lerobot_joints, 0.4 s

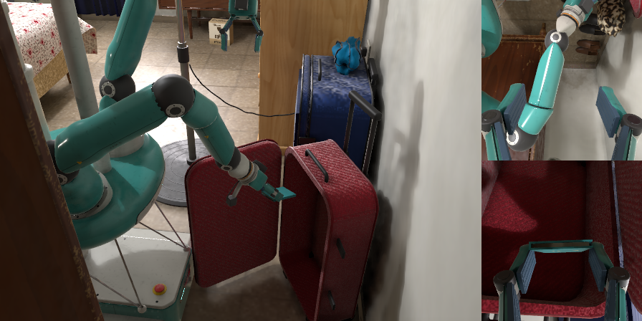R joints -20 59 108 17 -18 -51, 557 64 562, 50 38 -78, -71 70 -11, 59. L joints -9 15 72 12 91 -81, 456 139 986, 0 -53 -85, 100 -1 0, 76. Torso joints 299. Camera 615 -963 1420, -12 80 -58, 99 14 -1
{"right_j1.pos": -19.9, "right_j2.pos": 59.2, "right_j3.pos": 107.7, "right_j4.pos": 16.9, "right_j5.pos": -17.6, "right_j6.pos": -50.7, "right_grip.pos": 61, "left_j1.pos": -9.2, "left_j2.pos": 14.6, "left_j3.pos": 72.2, "left_j4.pos": 11.8, "left_j5.pos": 91.3, "left_j6.pos": -81.1, "left_grip.pos": 79, "t1.pos": 298.6}

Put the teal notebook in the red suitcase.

{"right_j1.pos": -15.6, "right_j2.pos": 77.0, "right_j3.pos": 100.2, "right_j4.pos": 5.9, "right_j5.pos": -38.2, "right_j6.pos": -32.5, "right_grip.pos": 48, "left_j1.pos": -9.2, "left_j2.pos": 14.6, "left_j3.pos": 72.2, "left_j4.pos": 11.9, "left_j5.pos": 91.4, "left_j6.pos": -81.1, "left_grip.pos": 80, "t1.pos": 298.5}
